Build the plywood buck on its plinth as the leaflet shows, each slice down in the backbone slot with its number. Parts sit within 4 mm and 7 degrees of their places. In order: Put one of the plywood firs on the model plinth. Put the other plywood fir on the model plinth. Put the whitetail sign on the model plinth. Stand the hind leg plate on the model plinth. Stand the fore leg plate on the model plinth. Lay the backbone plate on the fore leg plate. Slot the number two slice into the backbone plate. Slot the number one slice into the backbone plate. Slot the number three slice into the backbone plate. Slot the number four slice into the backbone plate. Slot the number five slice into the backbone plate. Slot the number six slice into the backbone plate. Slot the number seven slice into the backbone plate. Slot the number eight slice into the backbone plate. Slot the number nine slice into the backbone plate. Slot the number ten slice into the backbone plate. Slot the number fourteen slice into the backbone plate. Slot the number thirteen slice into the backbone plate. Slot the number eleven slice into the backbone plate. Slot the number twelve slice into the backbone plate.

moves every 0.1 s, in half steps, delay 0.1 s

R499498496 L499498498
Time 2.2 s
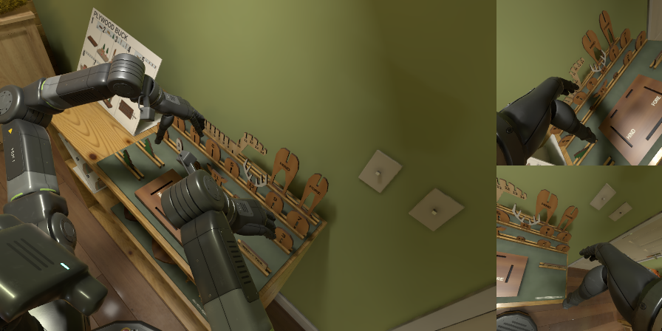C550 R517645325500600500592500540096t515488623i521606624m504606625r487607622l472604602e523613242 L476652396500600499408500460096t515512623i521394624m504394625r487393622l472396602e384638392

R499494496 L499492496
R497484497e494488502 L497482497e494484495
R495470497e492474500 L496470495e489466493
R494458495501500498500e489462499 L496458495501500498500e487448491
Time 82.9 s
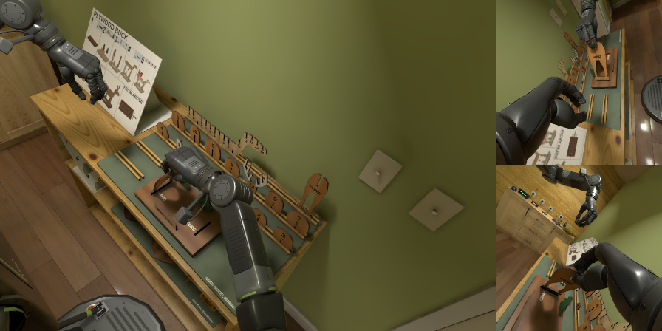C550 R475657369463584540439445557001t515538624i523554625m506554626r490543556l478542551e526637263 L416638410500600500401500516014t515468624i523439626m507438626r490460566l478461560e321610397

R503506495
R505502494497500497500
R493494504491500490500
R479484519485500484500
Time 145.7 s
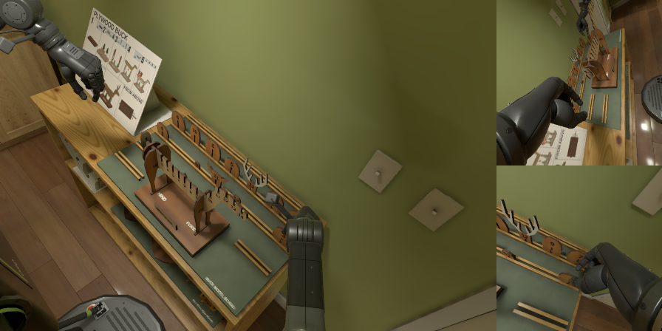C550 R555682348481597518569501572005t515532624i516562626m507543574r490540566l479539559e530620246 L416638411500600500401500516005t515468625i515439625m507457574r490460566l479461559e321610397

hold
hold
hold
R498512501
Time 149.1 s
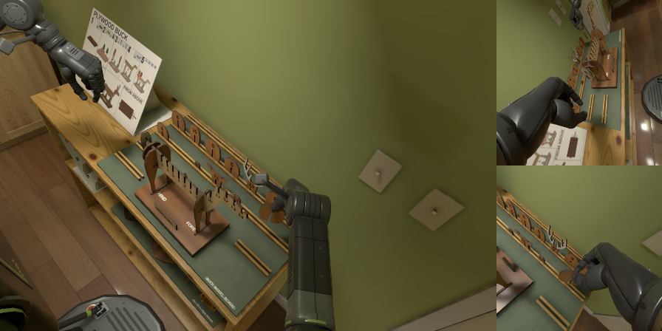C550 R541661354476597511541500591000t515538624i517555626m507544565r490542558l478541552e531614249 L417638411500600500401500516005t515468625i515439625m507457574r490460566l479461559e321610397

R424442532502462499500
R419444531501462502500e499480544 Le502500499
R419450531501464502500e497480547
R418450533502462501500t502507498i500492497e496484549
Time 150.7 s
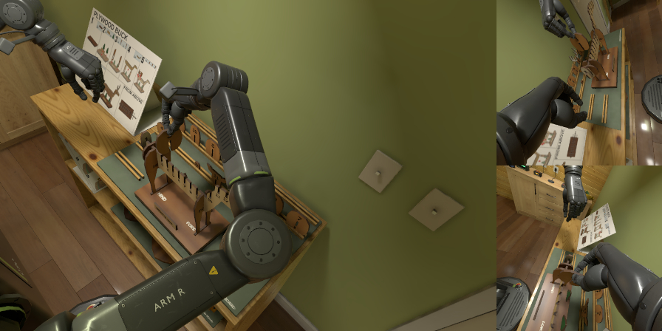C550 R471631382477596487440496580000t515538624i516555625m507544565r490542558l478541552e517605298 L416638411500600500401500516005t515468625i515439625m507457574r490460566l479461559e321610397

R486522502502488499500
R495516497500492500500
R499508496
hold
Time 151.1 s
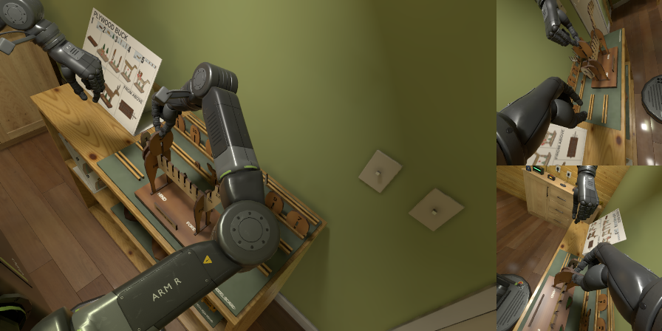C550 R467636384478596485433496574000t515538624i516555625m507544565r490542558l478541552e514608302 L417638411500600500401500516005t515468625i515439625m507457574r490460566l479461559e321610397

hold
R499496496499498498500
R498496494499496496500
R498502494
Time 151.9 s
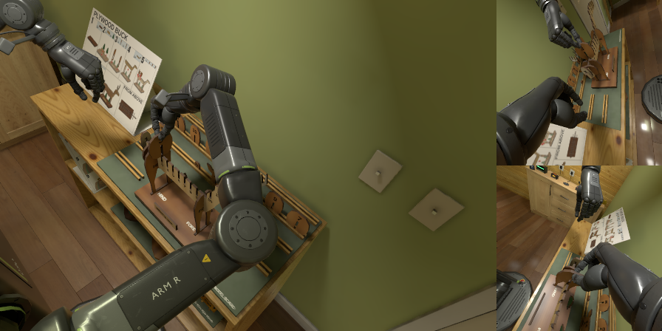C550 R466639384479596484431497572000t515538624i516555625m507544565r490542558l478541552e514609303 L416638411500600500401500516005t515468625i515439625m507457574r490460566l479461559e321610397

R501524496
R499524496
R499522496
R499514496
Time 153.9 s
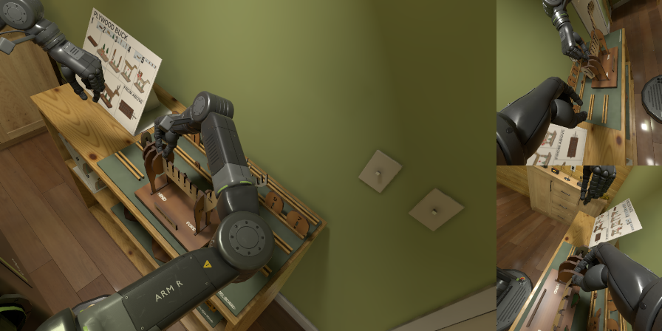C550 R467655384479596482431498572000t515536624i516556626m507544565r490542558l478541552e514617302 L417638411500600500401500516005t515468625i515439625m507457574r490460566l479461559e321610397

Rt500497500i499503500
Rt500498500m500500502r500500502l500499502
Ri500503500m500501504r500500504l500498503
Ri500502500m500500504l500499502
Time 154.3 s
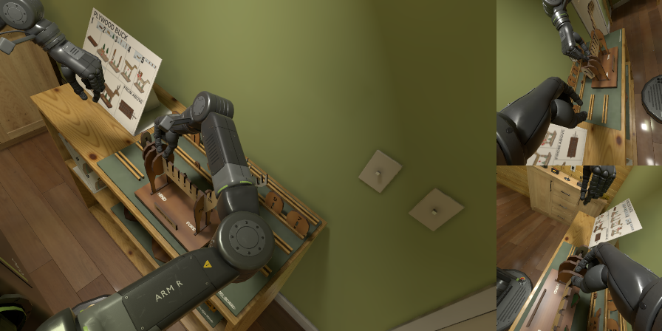C550 R467655384479596482431498572003t516534625i516559626m507544566r490542559l478541553e514617302 L417638411500600500401500516005t515468625i515439625m507457574r490460566l479461559e321610397

Rm500501504r500500503l501498503
Rm500500502l501499503
Rm500500502r500500502
Rm499500502r500500502l501500502
hold
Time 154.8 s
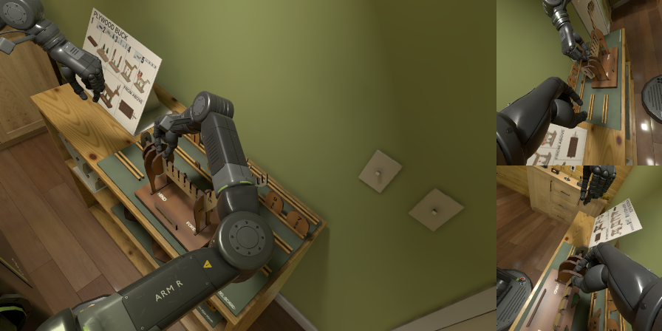C550 R467655384479596482431498572004t516534624i516560626m507545571r490542563l479539558e514617302 L417638411500600500401500516005t515468625i515439625m507457574r490460566l479461559e321610397

R501494496t499499500i499501500m500500502l500500501 L501496498500498500500
R503476495r500499501l500500501 L510488505502492501500
R505456490500502500500i500501500m500499501 L524482518504484501500
R522450468501508498500m500499501 L539496532507476502500
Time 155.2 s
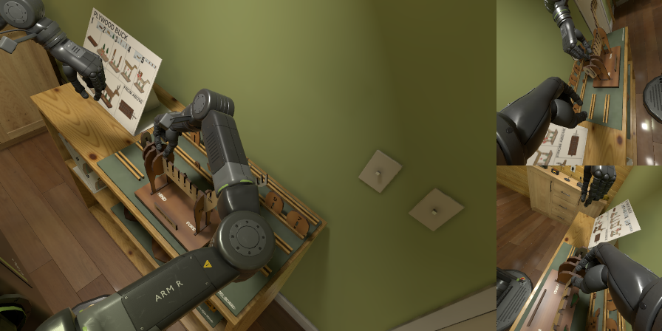C550 R467651384479596483431498572005t515533625i515561626m506545573r490541565l479539559e514616302 L418637412500600501401500512005t515468625i515439625m507457574r490460566l479461559e322610398

R539454444503512495500r500499501e540470440 L551516543509472501500
R557458426502514493500e547470421 L558534547509468503500e546502526
R560466417502514493500e544478411 L558544547509466503500e547502523
R563470412502514493500e539486402 L557550550511466503500
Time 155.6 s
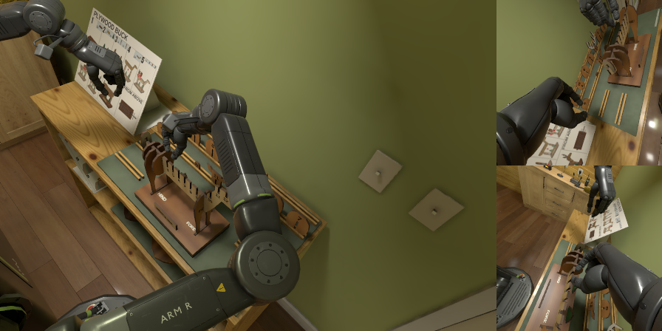C550 R476642372482597486438500578005t515533624i516561626m506544574r490540566l479539560e522611291 L429641422497600506400497491005t515468625i515439625m507457574r490460566l479461559e331611403

R563474412502514493500e533486402 L554554548511466503500
R564476414502514493500e527490402 L552558547511466503500
R564480414502514493500e519490398 L551562545511466503500
R564482414502514493500 L550564541511466503500
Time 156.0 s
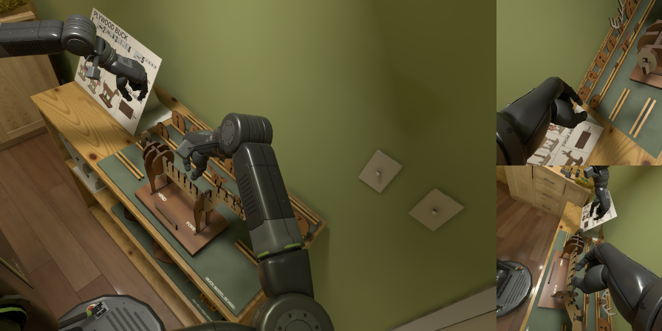C550 R490637354485598490447500585005t515533624i516561626m506544574r490540566l479539560e529608269 L440653433492599511406496466005t515468625i515439625m507457574r490460566l479461559e342613408

R563486412502514493500 L547570538511464503500
R565484411502516493500 L543572537511464503500
R565486411502516493500 L537574533511466501500
R565490411502514493500 L528574525511470501500
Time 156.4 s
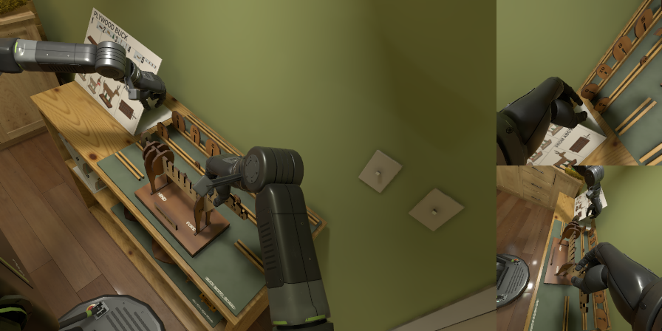C550 R504635336489599494457501590005t515533624i516561626m506544574r490540566l479539560e531607247 L450668442486598515418497443005t515468625i515439625m507457574r490460566l479461559e355618411

R565490411502514493500 L520568517509474501500
R563492412502514493500e474500408 L511554509507478502500
R562494414502514493500e470498415 L506540505505484503500
R562498414502514493500 L501520502504492501500
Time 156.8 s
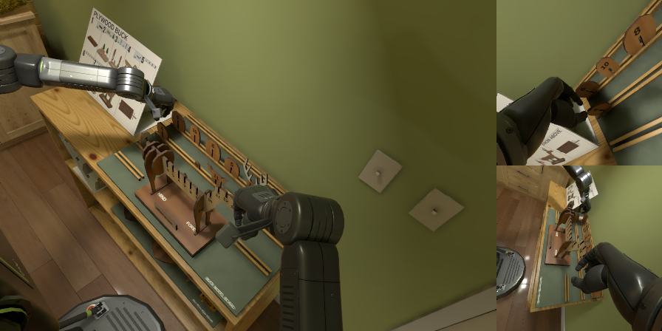C550 R519633318494600497467501594005t515533624i516561626m506544574r490540566l479539560e527608226 L454681446482597517429499429005t515468625i515439625m507457574r490460566l479461559e365624411

R561502419502514493500
R555506427500514494500
R546510438501512496500 L498500499
R532516455501508496500 L498500501
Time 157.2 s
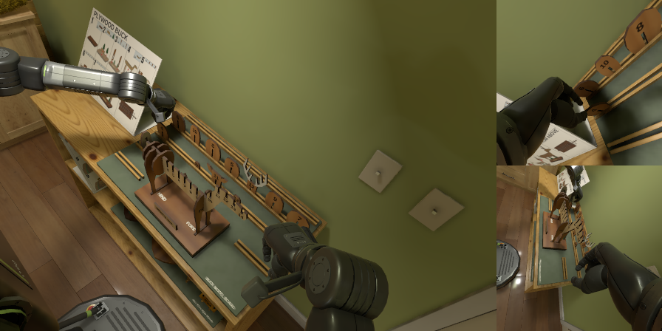C550 R531634301498600499477500597005t515533624i516561626m506544574r490540566l479539560e519609210 L454683446481597518431500428005t515468625i515439625m507457574r490460566l479461559e367626411

R520518471501506496500
R507512488
hold
R498498501
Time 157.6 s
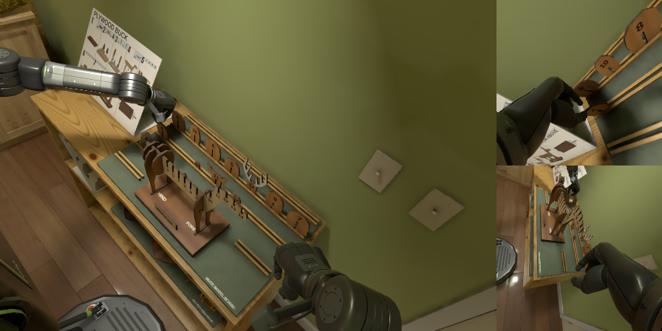C550 R536638296500600500480500598005t515533624i516561626m506544574r490540566l479539560e515610204 L454683446481597518431500428005t515468625i515439625m507457574r490460566l479461559e367626411

hold
hold
R498498499
R496498499
L496498501
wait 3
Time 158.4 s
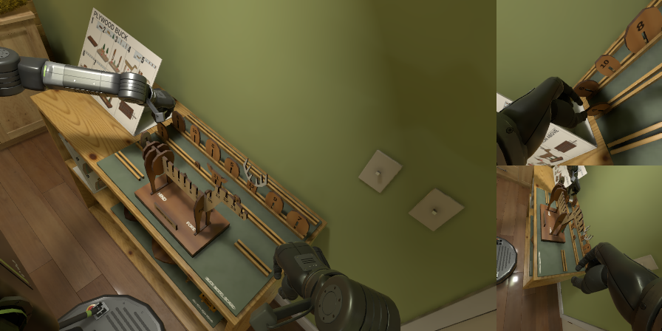C550 R535638296500600500480500598005t515533624i516561626m506544574r490540566l479539560e515610204 L454683446481597518431500428005t515468625i515439625m507457574r490460566l479461559e367626411

L498514499
L497528497498500501500e502504499
L499530496
L500522500
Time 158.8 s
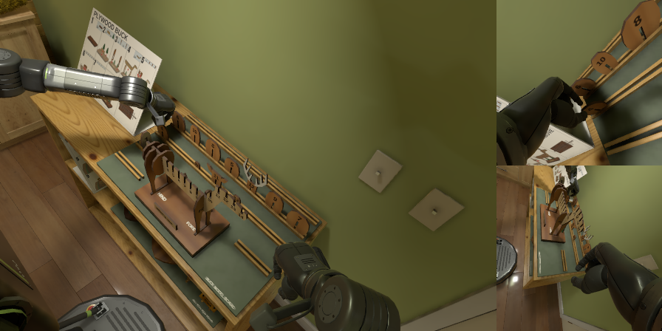C550 R535638296500600500480500598005t515533624i516561626m506544574r490540566l479539560e515610204 L453687446481597517431499428005t515468625i515439625m507457574r490460566l479461559e367626411

L498514499
L498504499
hold
Lt500496500i500502501
Lt500494500i500504501
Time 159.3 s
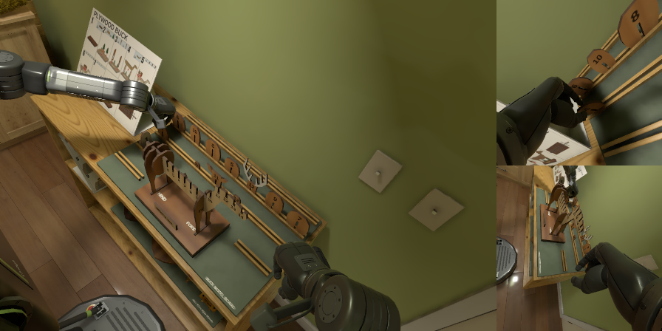C550 R535638296500600500480500598005t515533624i516561626m506544574r490540566l479539560e515610204 L454690446481597517431499428005t515468625i515439625m507457574r490460566l479461559e368627410

Lt500494500i501505500
Lt500494500i501507500
Lt500495500i501507500
Lt500497499i500505498
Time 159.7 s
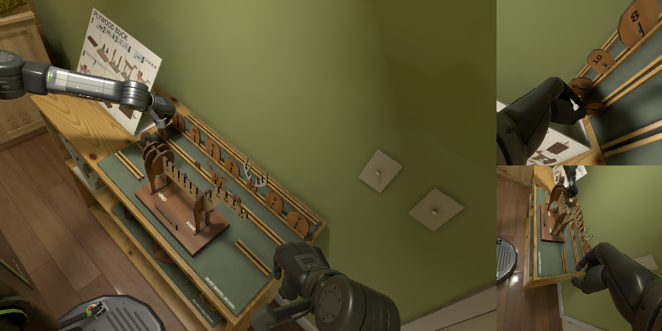C550 R535638296500600500480500598005t515533624i516561626m506544574r490540566l479539560e515610204 L454690445481597517431499428000t515462625i516443626m507457574r490460566l479461559e368627410

Lt501492497i501508497m500500497r500500498l500500498
Li501507497r500500497
Lt501490497i502509497m500500497l501500497
L498494501i502510497m500500497r500500497
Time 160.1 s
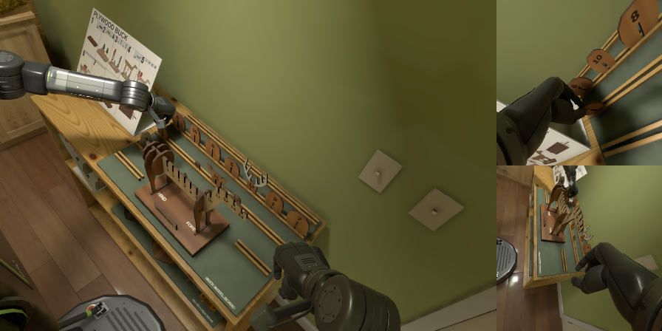C550 R535638296500600500480500598005t515533624i516561626m506544574r490540566l479539560e515610204 L454690445481597517431499428000t515461625i516444626m507457572r490460564l478461558e368627410

L498476501m500500497r500500497l501499498
L498454499500502500500m500500497l500500498
L498434494499516498500m500500497r500500497l500500498
L499422490499528498500
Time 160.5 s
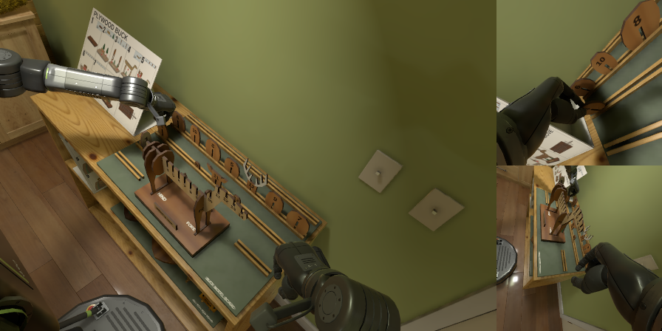C550 R536638296500600500480500598005t515533624i516561626m506544574r490540566l479539560e515610204 L454685446481597517430499428000t515461625i517445626m507456568r490460561l479460555e367626411

L499414484499536498500m500500497r500499498l500499498
L503414474499538498500
L503414463499540498500e471462500
L507418456499540496500m500499499r500499499l500499499e479466500
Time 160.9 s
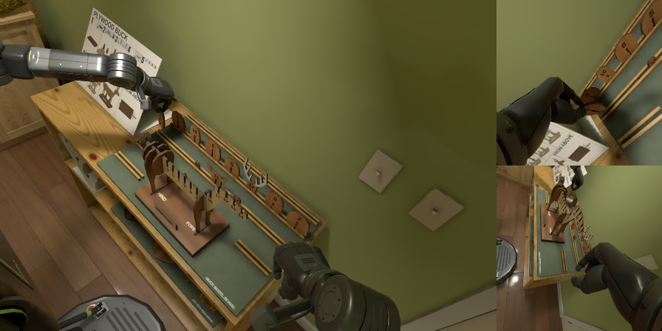C550 R535638296500600500480500598005t515533624i516561626m506544574r490540566l479539560e515610204 L454668442487597521415500447000t515461625i517445626m507456565r490459558l478460553e361619411

L510422449499540496500e481468499
L510428445499538498500e489478499
L510432438499538498500e494478500
R498498501 L514436435499540498500
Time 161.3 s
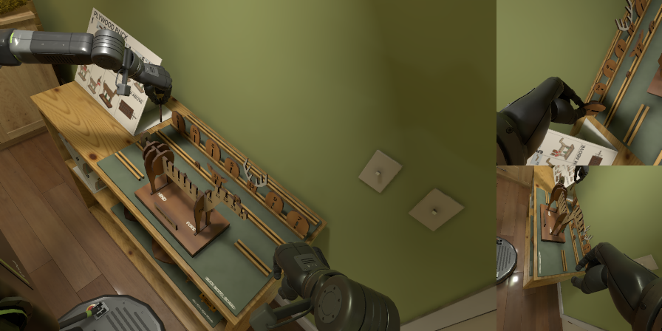C550 R535638296500600500480500598005t515533624i516561626m506544574r490540566l479539560e515610204 L457652432495597524404502474000t515461625i517445626m507455564r490458557l478459552e357613411

L513444431499540498500
L514444429499538496500
L515450426497538497500
L516456422498540499500
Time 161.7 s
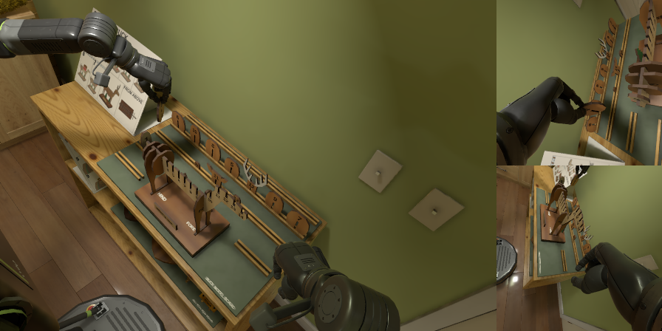C550 R535638296500600500480500598005t515533624i516561626m506544574r490540566l479539560e515610205 L460640417504597524400504502000t515461625i517445626m507455564r490458557l478459552e357609411

L517462419499540498500t503491497r500499500
L519466417499540498500
L519474417499540498500
L517484418499538498500
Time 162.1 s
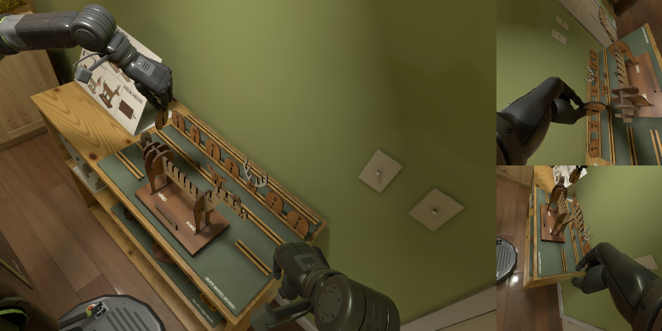C550 R535638296500600500480500598005t515533624i516561626m506544574r490540566l479539560e515610205 L465632400512597521405505531000t516461625i517445626m507455564r490458557l478459552e363607412

L515500420499536498500e532500501
L514514429499534498500e525504501
L510526449499528498500
L505534467498522499500
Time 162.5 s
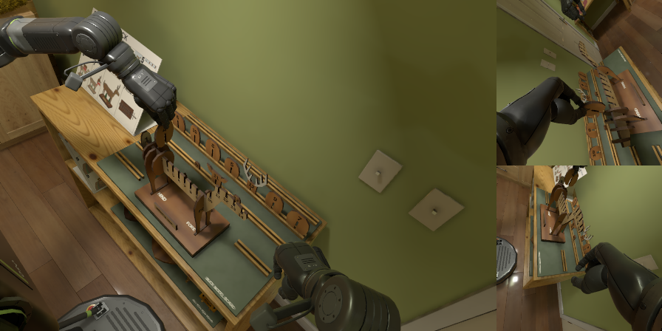C550 R536638296500600500480500598005t515533624i516561626m506544574r490540566l479539560e515610204 L469631384519597518417506555000t516461625i517445626m507455564r490458557l478459552e369607412

L502528487498516499500
L499520496499510498500
L496510501
hold
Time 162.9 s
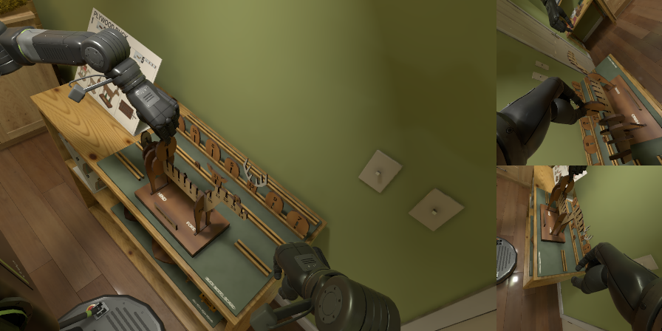C550 R536638296500600500480500598005t515533624i516561626m506544574r490540566l479539560e515610205 L470637379522597514425507565000t516461625i517445626m507455564r490458557l478459552e371611412

hold
hold
L500500500501504502500
L502504499501506502500
L502508499
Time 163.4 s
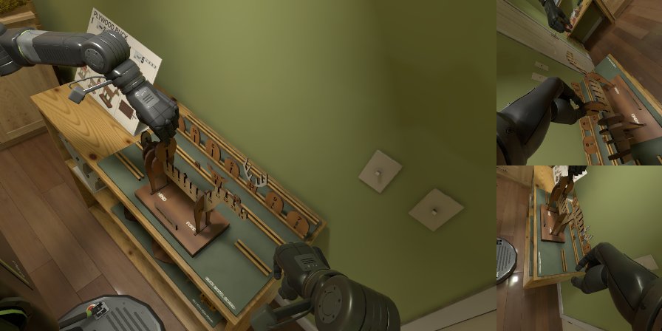C550 R535638296500600500480500598005t515533624i516561626m506544574r490540566l479539560e515610205 L470638379522597514425507566000t516461625i517445626m507455564r490458557l478459552e371611412

L498512501
L496516501
L496522499
L496524499
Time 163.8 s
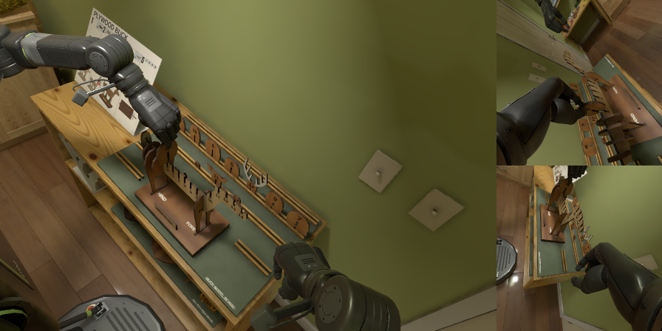C550 R536638296500600500480500598005t515533624i516561626m506544574r490540566l479539560e515610205 L471641379521597514426506567000t516461625i517445626m507455564r490458557l478459552e372613412

L498524499
L498524501
L498522501
L496514501
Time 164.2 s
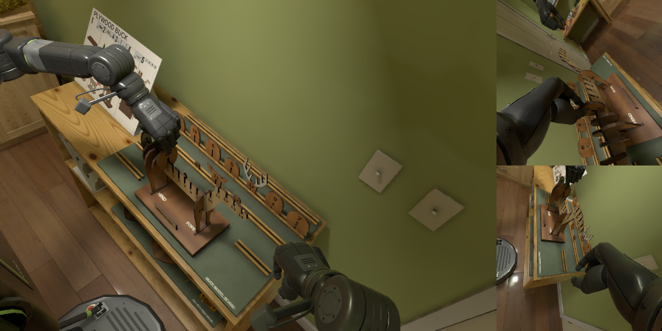C550 R535638296500600500480500598005t515533624i516561626m506544574r490540566l479539560e515610205 L471646379521597514426506567000t516461625i517445626m507455564r490458557l478459552e371615412

hold
hold
hold
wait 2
L499498502
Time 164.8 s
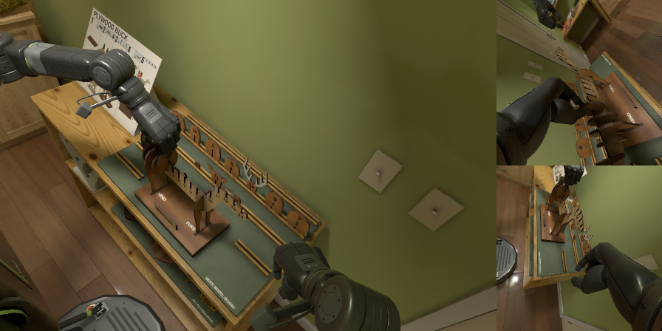C550 R536638296500600500480500598005t515533624i516561626m506544574r490540566l479539560e515610205 L470648379522597514426507567000t516461625i517445626m507455564r490458557l478459552e371616412

hold
hold
hold
L496506499
L496512499499500502500
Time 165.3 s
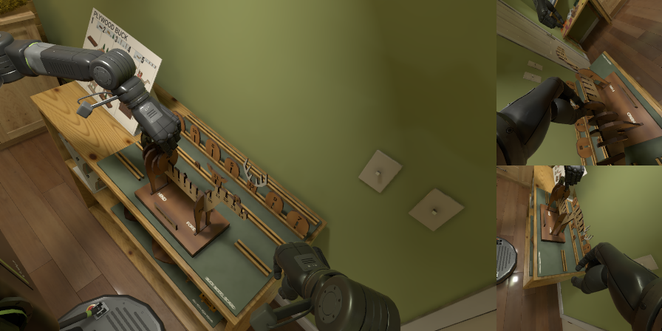C550 R536638296500600500480500598005t515533624i516561626m506544574r490540566l479539560e515610205 L471648379522597514426507567000t516461625i517445626m507455564r490458557l478459552e371616412

L496518501
L498520501500500500500
L498520501
L498516499t501494498i501508497
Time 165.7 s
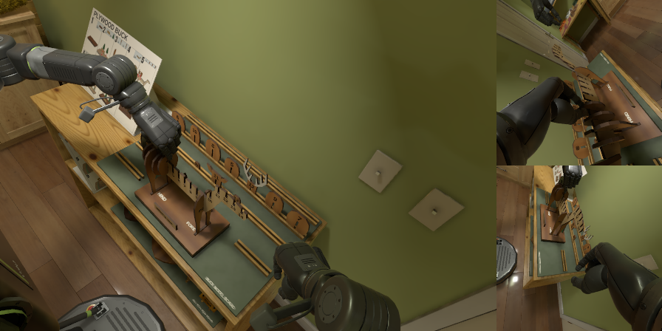C550 R536638296500600500480500598005t515533624i516561626m506544574r490540566l479539560e515610205 L471653379521597514426506567000t516461625i517445626m507455564r490458557l478459552e371618412

L496508501t500498499i500503499
L496502501t500501500i500499500
Li500498500
Lt501502500i500498500
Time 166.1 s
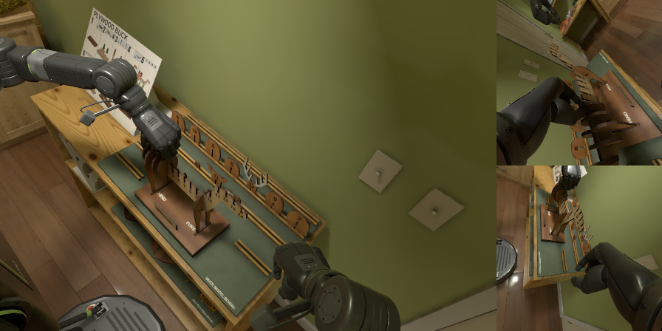C550 R535638296500600500480500598005t515533624i516561626m506544574r490540566l479539560e515610205 L470654379521597514426506567000t515462625i516443626m507455564r490458557l478459552e370619412

Lt501503500i500498500
L498500501t500506500i499496500m500500502r500501501l500501501
Lt500507500m500502504r500500503l501502503
Li499498499m500502505r500500504l501502503
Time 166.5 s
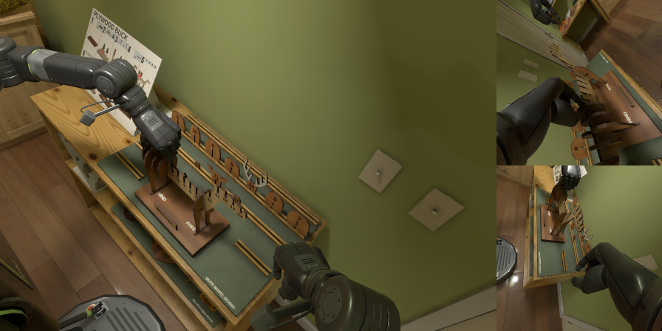C550 R536638296500600500480500598005t515533624i516561626m506544574r490540566l479539560e515610205 L470654379521597514426506567002t515464624i516440626m507456565r490458558l478459552e370619412

Lt500505500i500500499m500502504r500501504l501501505
Lm500501503r500500503l500500504
Lt500503501m500500502r500500502l500500503
Lm499500502r500500502l500500502
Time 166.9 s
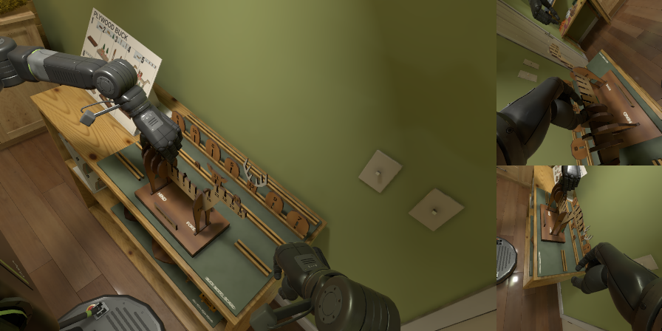C550 R536638296500600500480500598005t515533624i516561626m506544574r490540566l479539560e515610205 L470654379521597514426506567005t515468624i516439625m507458571r490458563l479461558e370619412

Lm499500502
Lt501501501
L499496502t500502501i499499500m500499502r500501501
L501480504498494501500
L506462506498486499500t500501500r500501501
L522464516496476499500t500499500m500499501e517474501
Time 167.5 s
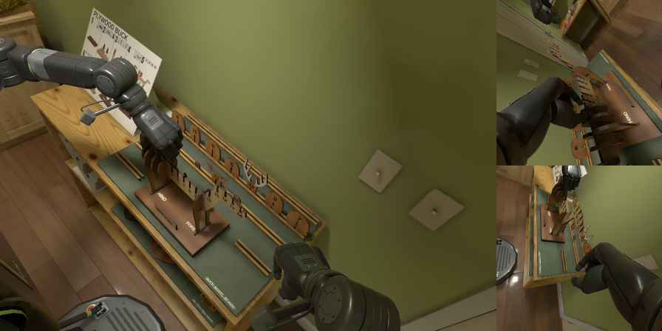C550 R535638296500600500480500598005t515533624i516561626m506544574r490540566l479539560e515610205 L471653379520597514425506566007t515469625i515438625m506457573r490459565l479461559e371619412

Re500498500 L537478526494468502500
L547492532494464502500t500498500
L550500535494462500500
L548514534494462500500
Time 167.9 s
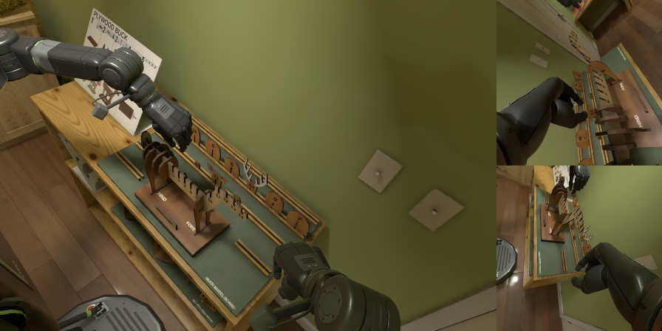C550 R535637296500600500480500598005t515533624i516561626m506544574r490540566l479539560e515610205 L478647384516598514413508548006t515468625i515438625m506457574r490460566l479461559e376614412

L548514534494462500500
L545516532494462500500
L545520532494464502500
L545524532494464502500
